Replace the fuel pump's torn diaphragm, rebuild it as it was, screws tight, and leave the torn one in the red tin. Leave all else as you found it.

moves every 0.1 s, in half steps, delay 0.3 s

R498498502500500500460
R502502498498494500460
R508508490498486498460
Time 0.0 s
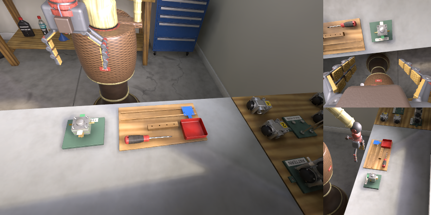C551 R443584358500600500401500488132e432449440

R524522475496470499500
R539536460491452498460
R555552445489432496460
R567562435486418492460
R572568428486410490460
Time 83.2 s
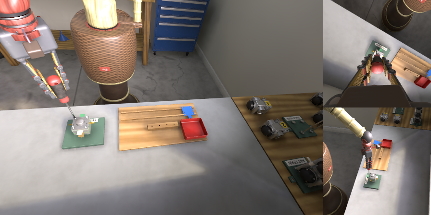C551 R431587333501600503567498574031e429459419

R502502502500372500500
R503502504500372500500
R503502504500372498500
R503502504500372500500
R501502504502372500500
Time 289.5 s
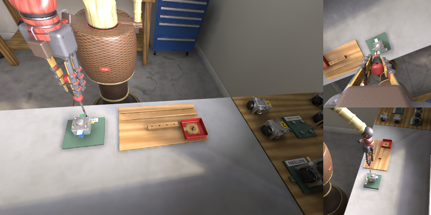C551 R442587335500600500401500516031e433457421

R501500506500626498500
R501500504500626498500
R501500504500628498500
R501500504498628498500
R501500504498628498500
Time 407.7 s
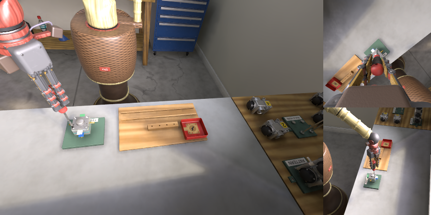C551 R434589322501600502418500557030e430465411

hold
R499500504500492500500
R501498504500480500500
R501494504500482500500
R501488504500484500500
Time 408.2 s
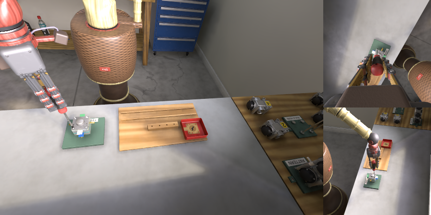C551 R433589322501600502440499580030e429465411

R500480502500454500500
R500476502500414500500
R503480504500390500500
R506486509500386500500
R511490516500386500500
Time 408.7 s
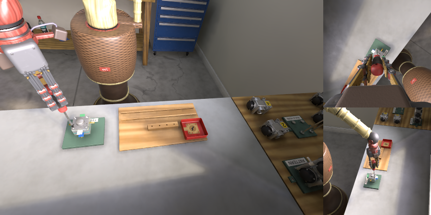C551 R434587322501600502425499566030e430464412

R515494526500386500500
R518496533500386500500
R521498537500386500500
R523496536500386500500
R521498537500386500500
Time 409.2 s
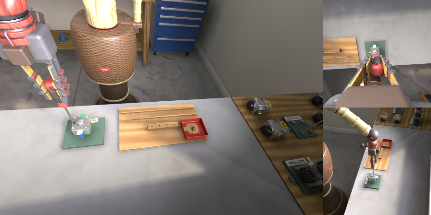C551 R436584325499600502404500473030e431462415

R518496531500386500500
R513496526500386500500
R507500515500386500500
R501506508500386500500
R499510504500386500500
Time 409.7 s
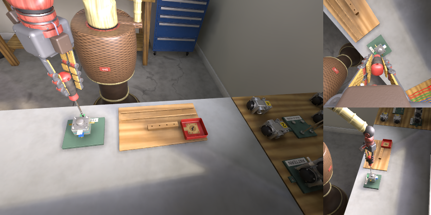C551 R442585333498600500472499404030e433459422

R497512505500394500500
R496506503500432500500
R496500503498472500500
hold
hold
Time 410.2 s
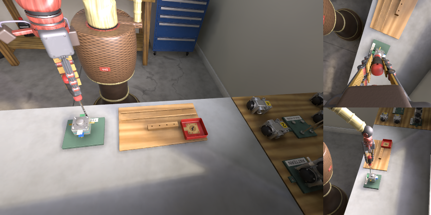C551 R443587335499600499565500424030e433458423

hold
hold
R496502503
R497508505500508500500
R497506505500548500500
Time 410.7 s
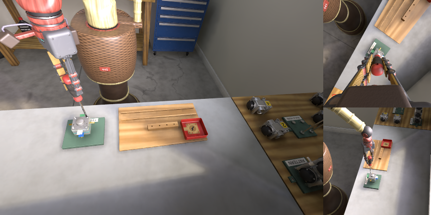C551 R443587336499600498573499432030e433458423

R498502502500592500500
R500500500502618500500
R500500500502624500500
R500502500502626498500
R498502502500626498500
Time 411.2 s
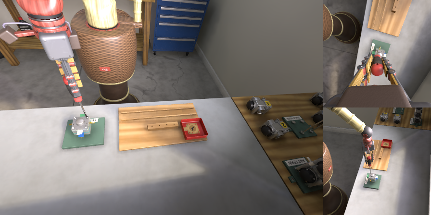C551 R443588336498600498539499408030e433459423

R498502500500626498500
R498502500500626498500
R498500500500626498500
R496500501500624498500
R496500501500624498500
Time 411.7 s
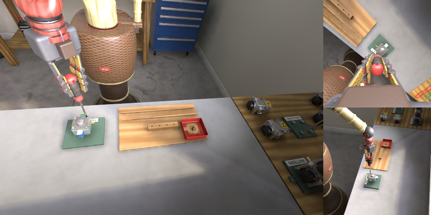C551 R443589335498600501436499423030e434460421

R496500501500626498500
R496500503500626498500
R496502503500628498500
R496502503500628498500
R496502503500620498500
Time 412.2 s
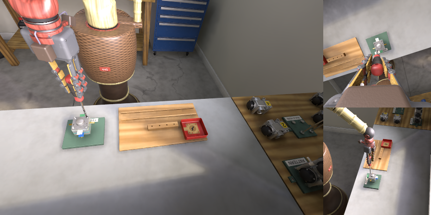C551 R442589335500600502402499521030e433460420

R496502503500580498500
R498500502498536500500
hold
hold
R499500504500492498500
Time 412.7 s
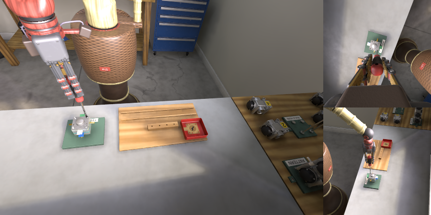C551 R442589335502600501451500587030e432460420

R499498504500480498500
R501492504500482500500
R500486502500490500500
R500476502
R503468504500496500500
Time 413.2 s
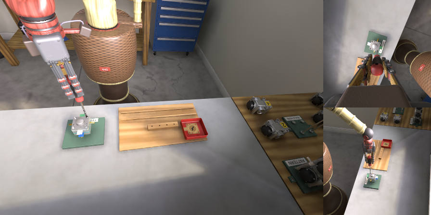C551 R442589335502600501446500584030e432460421

R530466507497476505500
R565472510492450510500
R601488520486420513500
R623502528480400512500
R622512533477388508500
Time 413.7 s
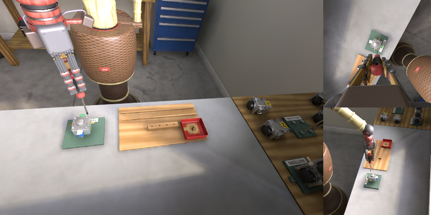C551 R444583335500600500440500580030e433458423

R606514533474388505500
R580514526477396498500
R560514517479406496500
R548514507482416493500
R538512499484428491500
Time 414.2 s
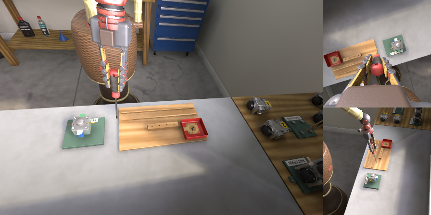C551 R475585342500598479400499498030e443455434

R531510492488436490500
R527510491488438490500
R528510485490436488500
R528510477489436486500
R529512468491434485500
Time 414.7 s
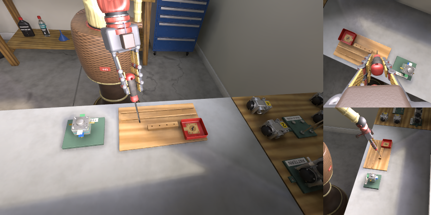C551 R486589343523594473424500435030e442456437

R534514461491432485500
R544520449495426483500
R552524440496422480500
R546542443498432480500
R537564457497452484500
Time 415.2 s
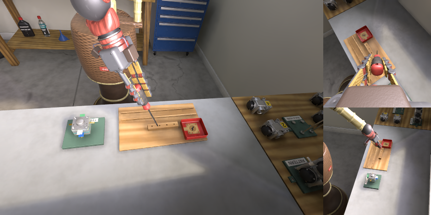C551 R496593336546588487473500404030e441465426

R520576478498472490500
R507568493
R496550501
R494530501498502498506
R496514501
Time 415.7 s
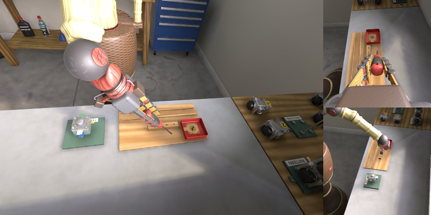C551 R506607325556582511518501402030e446486400

hold
R492506499501502504500
R483510497499500506500
R471522495498500513500
R458534495497500519500
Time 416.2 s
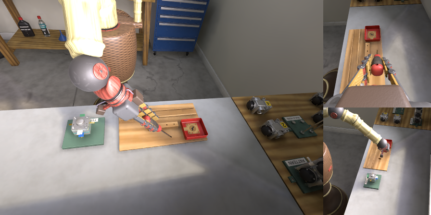C551 R505615325557582510519500402031e446491397

R454548494496502523500
R454558494494500525500
R462564495494500525500
R469564496494500525500
R479556498494500521500
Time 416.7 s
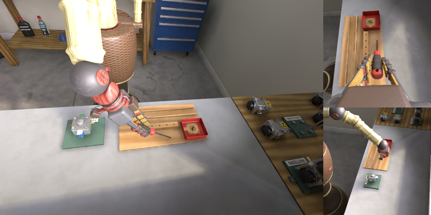C551 R497624323545589509518500402031e446493395

R488544500495500517500
R494528501496500513500
R494518503
R496506503499500504500
hold
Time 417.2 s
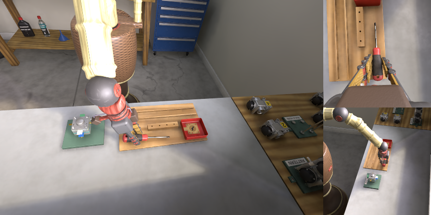C551 R492638322529595505519500402031e450499392

hold
hold
R498498502500500500523
hold
hold
hold
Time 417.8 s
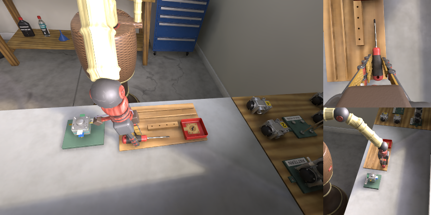C551 R491641322525597504518500402031e452500391

hold
hold
hold
hold
R498494500
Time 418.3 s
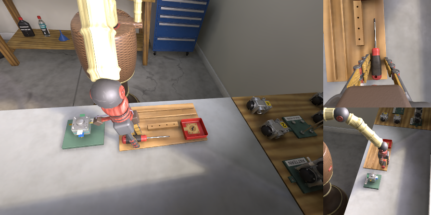C551 R491641322525597505518500402050e452500391

R496484501
R492470501
R484446501
R479428506500500500540
R472420525499500504540
R466426549498500511540
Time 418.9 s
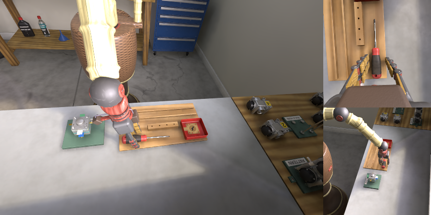C551 R491640322525597505518500402054e451498392

R465432574499500516540
R464440590498500521540
R463444598498500521540
R463446596498500521534
R465450586499500518500
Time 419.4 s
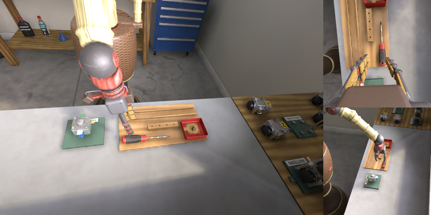C551 R485623328521598503518499402056e448483404

R471458572501500516500
R479472553502500512500
R486482533501500508500
R491492516
hold
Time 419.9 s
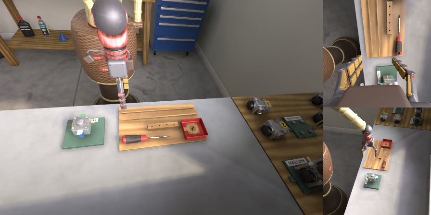C551 R475609352504600499518499402100e446467424

hold
R498496502
hold
hold
R499496504
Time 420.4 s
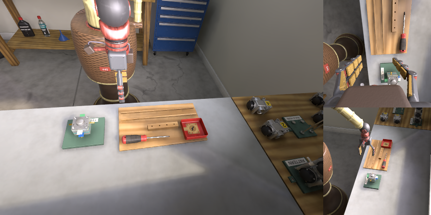C551 R473607356500600500518500402100e445465428

hold
hold
hold
hold
hold
hold
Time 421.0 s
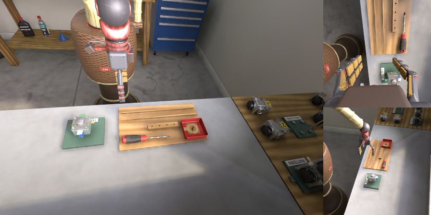C551 R474607357500600500518500402100e445465428

hold
hold
hold
hold
hold
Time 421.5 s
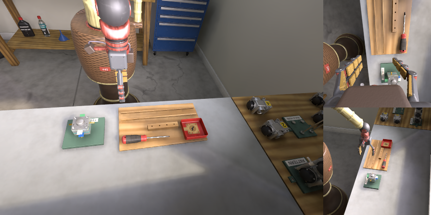C551 R474607357500600500518500402100e445465428

done
